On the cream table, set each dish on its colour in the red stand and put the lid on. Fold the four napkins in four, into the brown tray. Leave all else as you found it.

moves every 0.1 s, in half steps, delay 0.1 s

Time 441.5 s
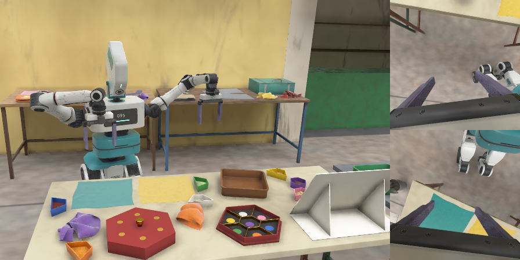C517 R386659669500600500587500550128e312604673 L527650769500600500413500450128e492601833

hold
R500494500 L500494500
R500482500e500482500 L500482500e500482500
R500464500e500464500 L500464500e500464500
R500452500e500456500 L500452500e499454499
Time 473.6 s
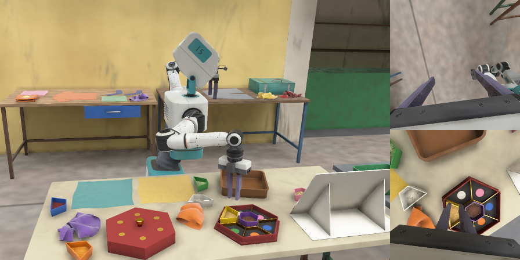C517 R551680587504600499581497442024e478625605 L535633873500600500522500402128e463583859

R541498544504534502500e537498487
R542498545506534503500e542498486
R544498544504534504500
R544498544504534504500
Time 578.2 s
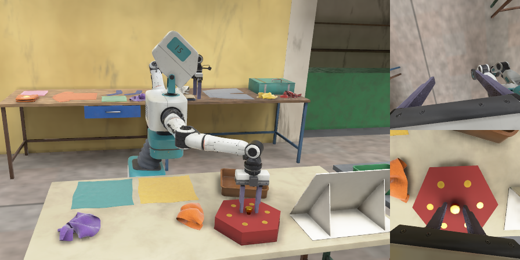C517 R563685567500600500600500504050e495620600 L506633871500600500522500402128e435583857

R500500500
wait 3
R500492500
R500482500
R500468500
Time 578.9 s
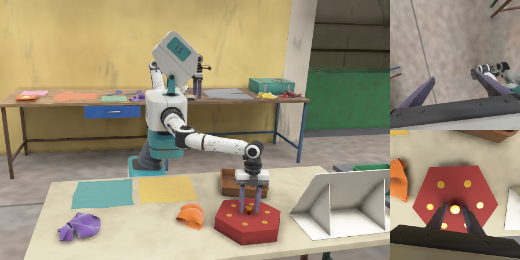C517 R563684567500600500600500504050e495620600 L506633871500600500522500402128e435583857

R501458501
R500450503
R501450510
R503460530500498500500
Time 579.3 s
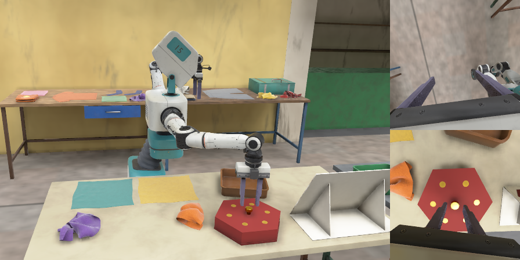C517 R563674568500600500600500504050e496620601 L506633871500600500522500402128e435583857

R505472553
R504482575500498500500
R506490592500496500500e482492495
R508494599501496501500
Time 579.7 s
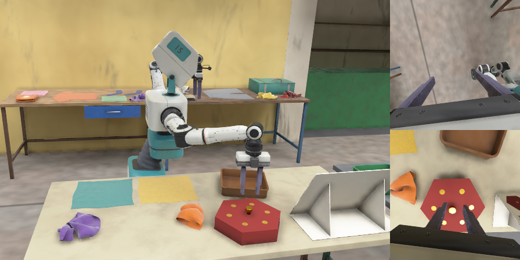C517 R564669581500600499600500506050e492617600 L506633871500600500522500402128e435583857

R510494602503496500500
R509494601503496500500
R509494601503496500500
R510494602503496500500
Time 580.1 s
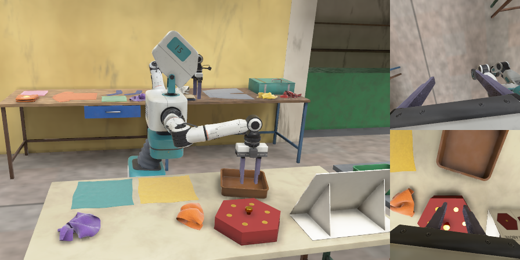C517 R565667603500600499600500509050e493618600 L506633871500600500522500402128e435583857

R509494601503496500500
R509494601501496501500
R510494599500496500500
R510494599501496499500
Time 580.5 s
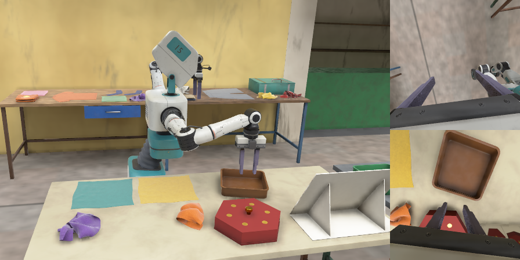C517 R567666625500600499599500512050e502624602 L506633871500600500522500402128e435583857

R508494599503496500500
R508494599501496501500e565524529
R505496599501496501500e561508531
R495500597e551500529
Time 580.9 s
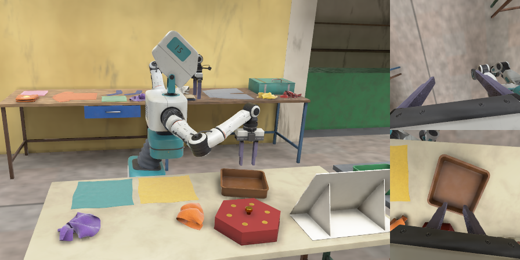C517 R569664647500600499599500515050e516629608 L507633871500600500522500402128e435583857

R485504596503496500500e544502527
R475508594e536494524
R468512592e533484524
R463514592500498500500e533476524 Le500496500
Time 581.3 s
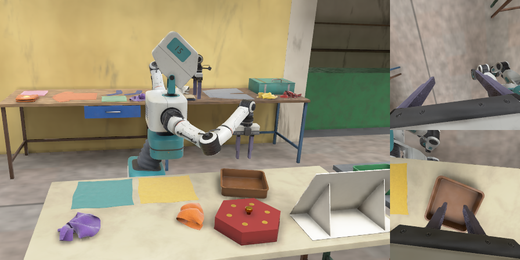C517 R565665668500600500599500517050e525627614 L507633871500600500522500402128e435583858

R461516591e537476528
R463514592e543486537 Le501498499
R463514592503498500500e546486544 Le500500497
R463514592e546482550
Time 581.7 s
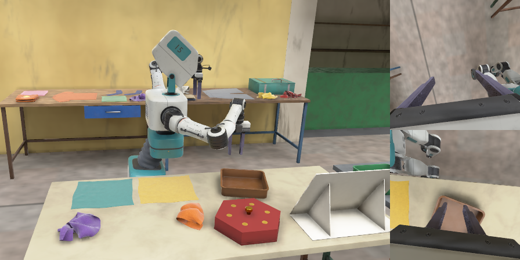C517 R557669688500600499598500518050e534623623 L506633871500600500522500402128e435583857

R463512592501498501500
R463512592
R463514592503498500500
R463514592
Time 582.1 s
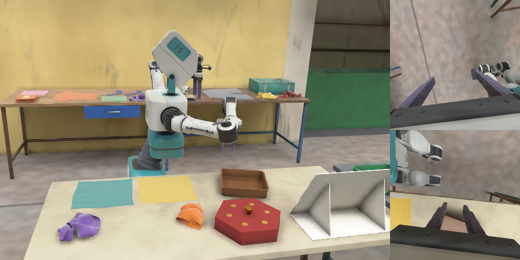C517 R549672709500600499598500519050e546622639 L506633871500600500522500402128e435582857

R463514592501498501500
R463514592
R463514592
R463514592501498499500
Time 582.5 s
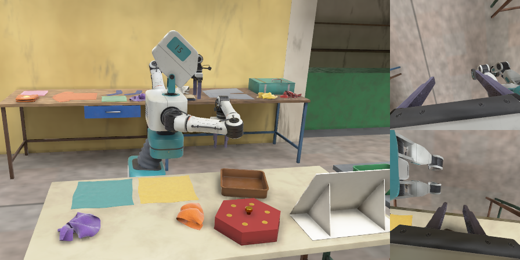C517 R540675729500600499598501520050e554622660 L507633871500600500522500402128e435582857

R463512592
R466512586503498500500
R469512578
R475510559
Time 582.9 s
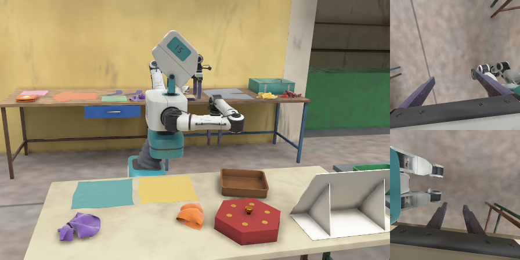C517 R532678748500600499598500521050e555623681 L506633871500600500522500402128e435582857

R483506538
R494502517500498500500
hold
hold
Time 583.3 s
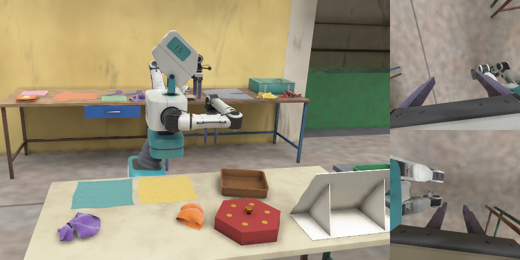C517 R529679756500600499598500522050e555623686 L506633871500600500522500402128e435582857

hold
hold
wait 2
R499500499
hold
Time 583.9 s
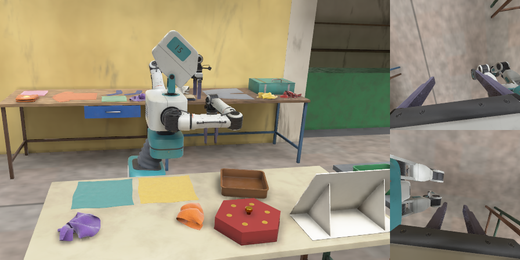C517 R529679755500600499598500522050e555623686 L506633871500600500522500402128e435582857

hold
hold
B499500496
B494500485
B487500470
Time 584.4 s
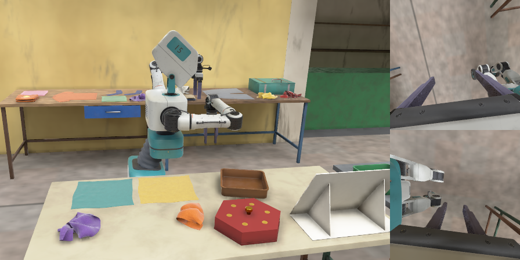C517 R529679754500600499598500520050e553623684 L508633870500600500520500402128e436582857

L500498497 B479501455
R500500497 B474501443
L501500499 B471502435
B469502431
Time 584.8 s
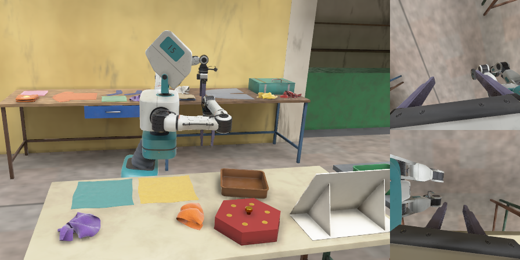C517 R521679739500600500600500504050e533623666 L520633857500600500504500400128e447582857

B469502432
B472502436
B476502445
B481501456
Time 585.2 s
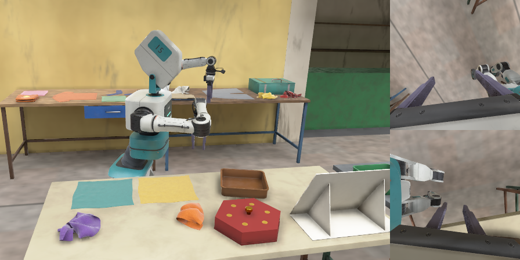C517 R508679724500600500599500484050e506623650 L530633840500600500484500401128e459582854

L500500503 B487500471
B494500486
R500500503500500500500 L500502503 B499500494
B500500491
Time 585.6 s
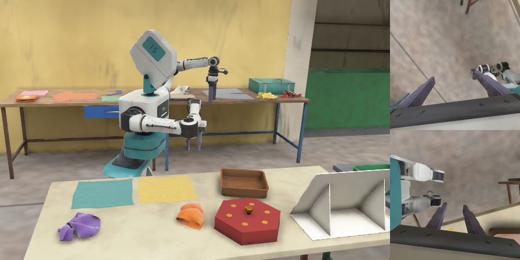C517 R504679720500600500598500478050e498623646 L533633835500600500478500402128e462582853

R501500501 B498500482
R500500497 B497500472
L500498497 B496500463
B495500455
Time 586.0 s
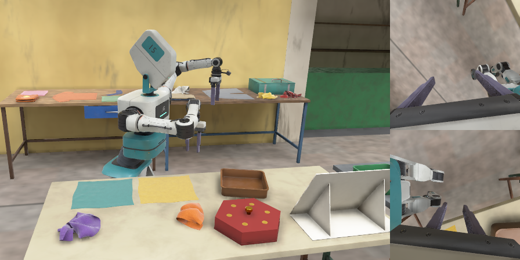C517 R502679714500600500596500471050e490623641 L540633826500600500471500404128e470582850

B494500448
L500500500 B493500441
B493501435
L501500499 B492501431
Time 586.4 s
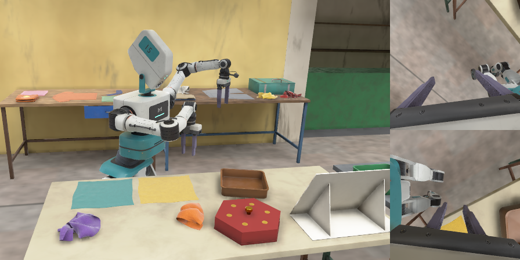C517 R495679702500600500589500454050e470623632 L552633805500600500454500411128e488582840

B492500427
B492500423
B491501421
B491501420
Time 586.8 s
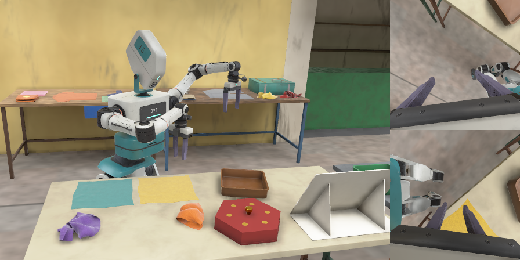C517 R483679687500600500576500435050e442623625 L562633775500600500435500424128e508582824

B491501419
R499500499 B491501420
B492500422
B492500425
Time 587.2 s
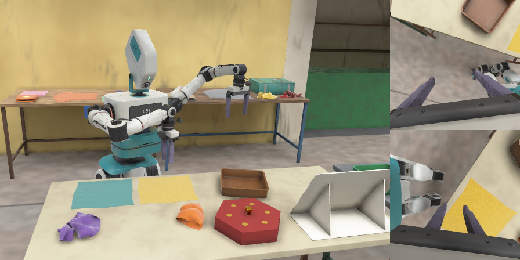C517 R466679676500600500558500418050e412623626 L565633741500600500418500442128e524582802

B492501428
B492501432
B493500438
B494500444
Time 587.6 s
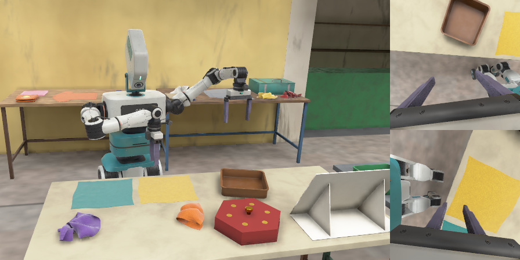C517 R450679670500600500539500408050e387623632 L561633713500600500408500461128e534582781

B495500451
R503500500 B496500458
L500500503 B496500466
B497501474
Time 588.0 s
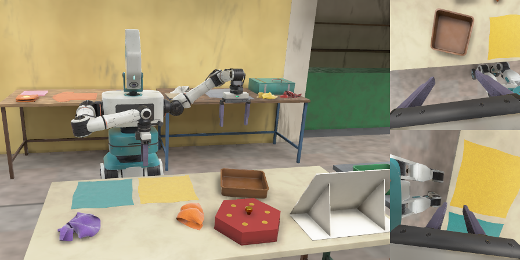C517 R440679667500600500527500404050e372623638 L555633696500600500404500473128e537582767

B498500483
R501500501 L501502501 B499500492
L501500501
hold
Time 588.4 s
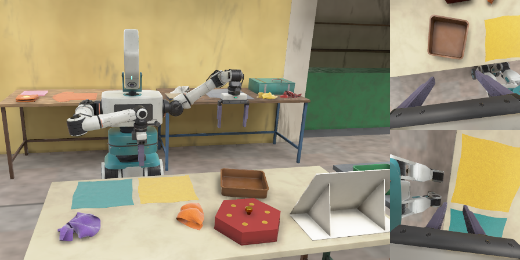C517 R438679667500600500524500403050e369623640 L553633692500600500403500476128e538582764

hold
hold
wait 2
L501504501
L503510506499500501500
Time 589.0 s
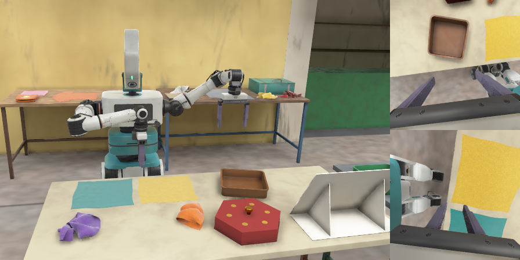C517 R438679667500600500524500403050e369623640 L553633692500600500403500476128e538583764

L504516510498502504500
L504520513500502506500e505516514
L502526514498504507500e506520519
L501532516495506507500e509528522
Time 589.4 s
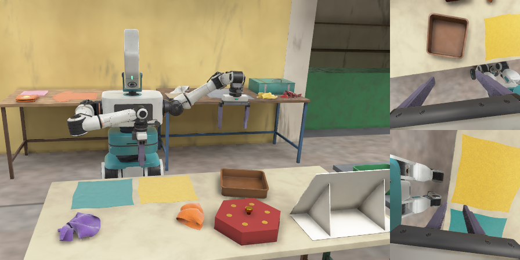C517 R438679667500600500524500403050e369623640 L554637695497600499403497477128e540587767

L499540514497506508500
L494546511497508508500
L487550507495512510500
L480552502495516513500e517552512
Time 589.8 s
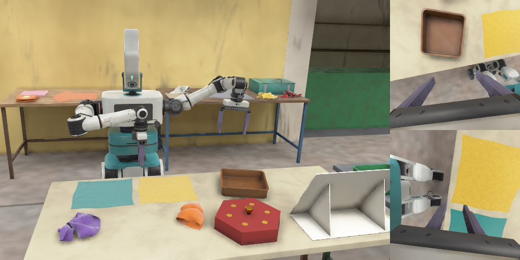C517 R438679667500600500524500403050e369623640 L553646697490599496402489484128e542595772

L473556498495518513500e518558505
L465558489495522513500e518560499
L455556481494526511500e519558491
L449554474493530510500e517556486
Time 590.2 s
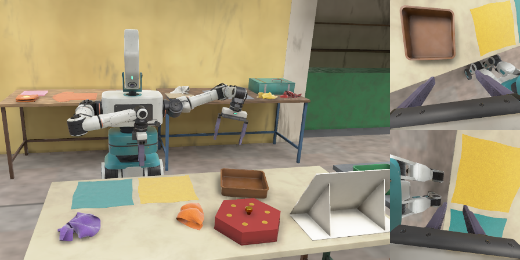C517 R438679667500600500524500403050e369623640 L547658696480598494402480499128e546608772

L442550470493532510500e518556475
L435544465491536508500e517552471
L429538462490540507500e515542464
L425532463490542504500e514534454
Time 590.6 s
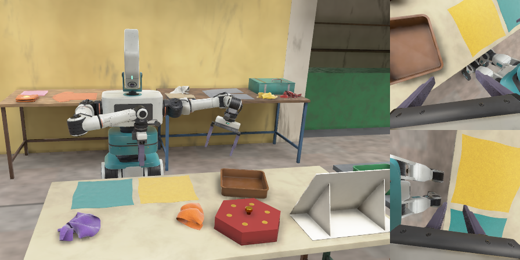C517 R438679667500600500524500403050e369623640 L533669689472596494407474526128e550619765

L425526463492542500500e512530448
L426520465492542497500
L429514470490544495500
L434510476492544494500
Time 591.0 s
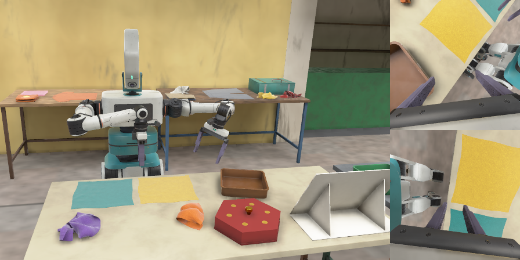C517 R438679667500600500524500403050e369623640 L517674681471596498421478557128e552626753

L441506478492542491500e504506442
L448506483492540488500
L457502488493538487500e502480455
L463504493495536488500
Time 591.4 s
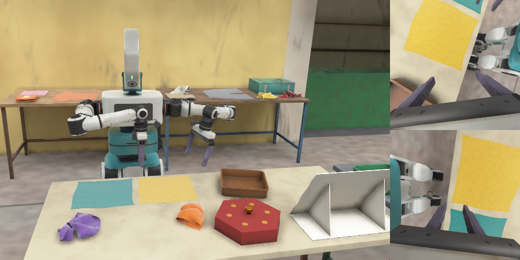C517 R438679667500600500524500403050e369623640 L504676677479598500442487580128e552626740

L472500493495534486500
Re501500499 L477502499496530484500e494426476
L486500499496526487500e495412488
L491498503496524487500e492428488
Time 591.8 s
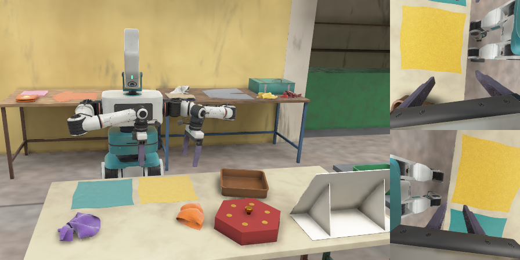C517 R438679667500600500524500403050e369623640 L498676675489599501461495592128e551618733

L494498503498522486500e492454483
L497500503498516489500e493472487
L499502501499510493500
L499498501500508494500
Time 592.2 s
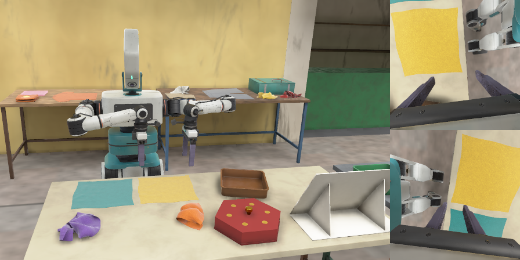C517 R438679667500600500524500403050e369623640 L497676676498600500475500597128e550611730

Le499492496
L500500500
hold
hold
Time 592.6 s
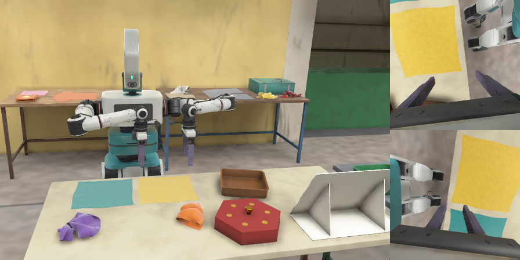C517 R438679667500600500524500403050e369623640 L497676676500600500477500597128e549610730

hold
R500504500 L500506500500500500494
R500512497 L500512500500500500477
R502522496 L500524500
R502528493500500500497 L500532500500500500460
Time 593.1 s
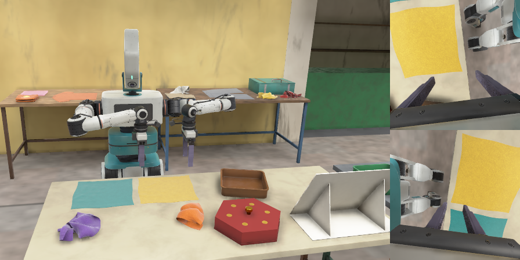C517 R438681667500600500524500403050e368624640 L497678676500600500477500597128e549611729

R503532492 L501538501500500500468
R503534492 L500540500499500501471
R502536493500502500500 L500540500
R503534492499502499496 L500540500500500500484e501504499
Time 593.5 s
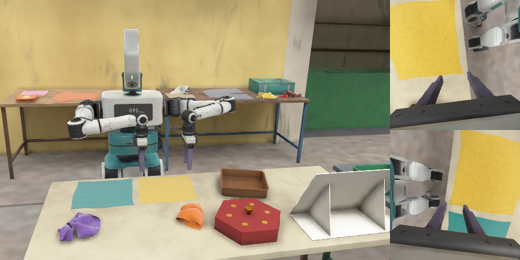C517 R438688665499600500524500403047e368628640 L497687676500600500477500597068e550614729

R503534492 L500538500
R502530493 L501534499499500499494
R502522496 L500526500
R500514497 L500516500
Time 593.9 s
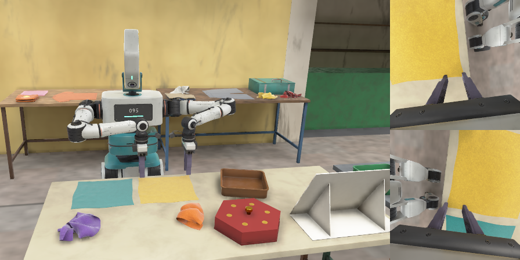C517 R439695664500600500523500403045e368632641 L497695676500600500477500597045e550615728

R500506497 L500508500
hold
hold
hold
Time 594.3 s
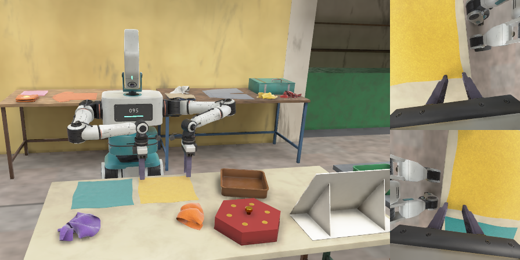C517 R439696663500600500523500403045e367632641 L497696676500600500477500597045e550616728

R500502500 L500502500
R500504500 L500504500
R500508500 L500508500
R500512500 L499510499
R500514500501502501500 L499512499
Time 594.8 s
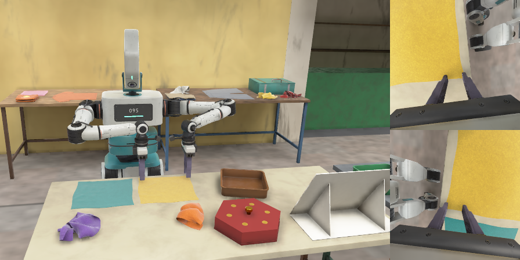C517 R439698663500600500523500403045e367633641 L497698676500600500477500597045e550616728

R500514500 L500514500501500501500
R501512501 L500514500
R500512500 L500512500
R500508500 L499508499
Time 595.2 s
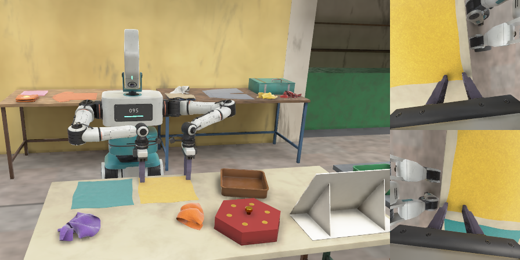C517 R439701664499600500522500403045e368634641 L497701676500600500477500597045e550617727

R500506500 L499506499
L500504500
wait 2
R500504497501500499495 L500504497500500500494
R500504494501500499490 L502504496500500500490
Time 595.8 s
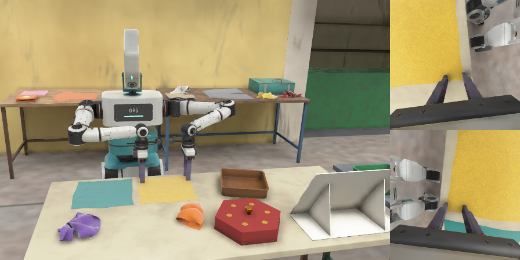C517 R439701663500600500522500403045e367634641 L497701676500600500477500597045e550617727

R502504493500500500500 L502504493
R502504493500500500490 L502504493500500500490
R500504494500500500494 L502504493
R502504493500500500490 L503504494500500500496
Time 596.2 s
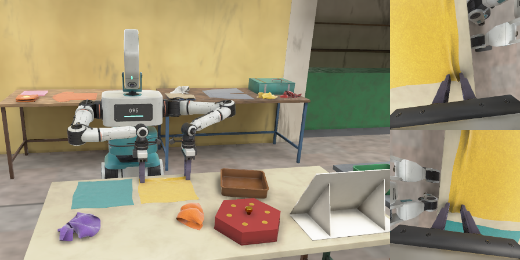C517 R439701662500600500522500402029e367634641 L497701674500600500477500597028e549617726

R502504493 L503504494
R502504493500500500494 L502504493500500500495
R500504492 L502504493
R500504492500500500494 L502504493500500500495
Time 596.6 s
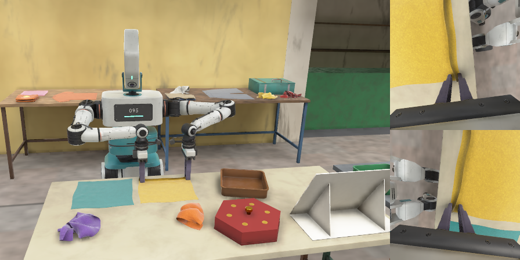C517 R440701661500600500522500402019e367634641 L497701673500600500477500597019e549617725

R502504493 L502504493
R502504493501500501493 L502504493500500500493
R502504490500500500493 L503504492500500500493
R502504490 L503504492500500500495
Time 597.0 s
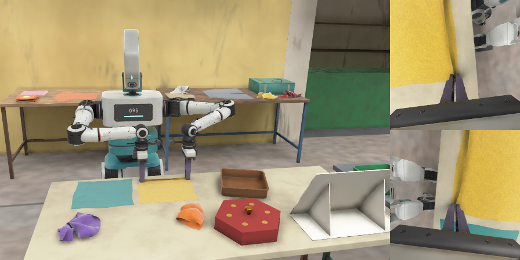C517 R440701660500600501522501402003e367634641 L498701672500600500477500597005e549617724

R500504492 L502504493
hold
hold
hold
